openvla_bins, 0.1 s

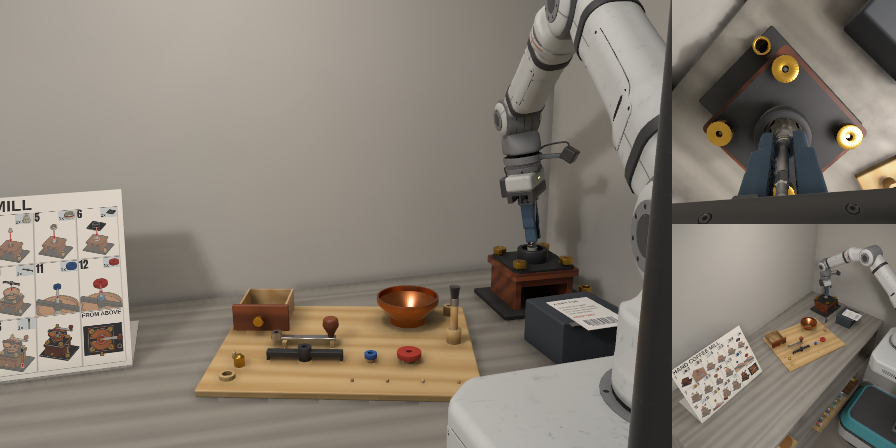R 372 19 1240, 18 97 18, -48 25 -84, 14. Base. Camera 488, -3 -97 -26

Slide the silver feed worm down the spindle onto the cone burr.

128 128 128 128 128 128 68 128 128 128
